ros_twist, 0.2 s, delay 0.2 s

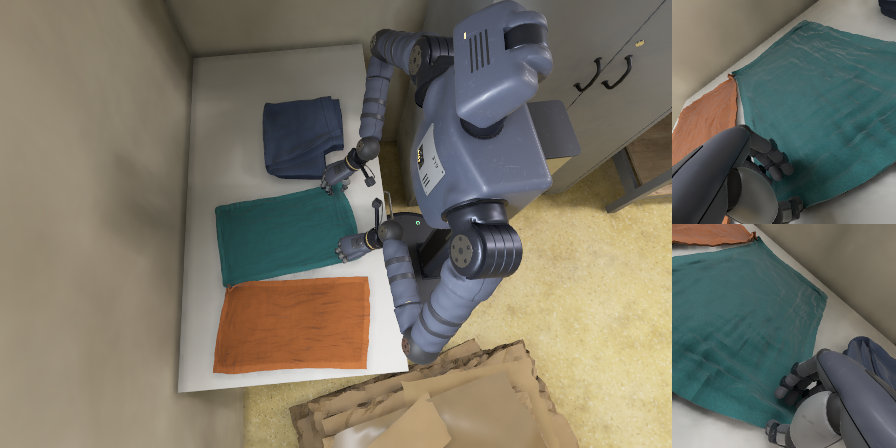R 315 -165 817, 2 7 -100, 99 12 3, 24, tips 15 26 124, 21 65 125, 4 65 125, -12 64 122, -27 67 109. L 294 46 817, 2 -7 -100, -100 -4 -2, 25, tips 15 -25 125, 21 -65 126, 4 -66 125, -12 -64 122, -28 -66 109. Base. Camera 355 383 2025, -2 -33 -94, -99 12 -2

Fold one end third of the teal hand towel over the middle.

right_twist: {linear: {x: 0.012, y: 0.000, z: 0.001}, angular: {x: 0.00, y: 0.00, z: 0.00}}
right_gripper: {position: 0.010}
right_thumb: {thumb_x: 0.001, thumb_y: 0.018, thumb_z: 0.000}
right_index: {index_x: 0.000, index_y: -0.016, index_z: 0.000}
right_middle: {middle_x: 0.000, middle_y: -0.017, middle_z: -0.004}
right_ring: {ring_x: 0.000, ring_y: -0.018, ring_z: 0.000}
right_little: {little_x: 0.000, little_y: -0.011, little_z: 0.000}
left_twist: {linear: {x: 0.014, y: 0.001, z: 0.001}, angular: {x: 0.00, y: 0.00, z: 0.00}}
left_gripper: {position: 0.010}
left_thumb: {thumb_x: 0.001, thumb_y: -0.015, thumb_z: 0.000}
left_index: {index_x: 0.000, index_y: 0.017, index_z: 0.001}
left_middle: {middle_x: 0.000, middle_y: 0.019, middle_z: -0.002}
left_ring: {ring_x: 0.000, ring_y: 0.018, ring_z: -0.004}
left_little: {little_x: 0.005, little_y: 0.015, little_z: 0.000}
cmd_vel: {linear: {x: 0.000, y: 0.000}, angular: {z: 0.00}}
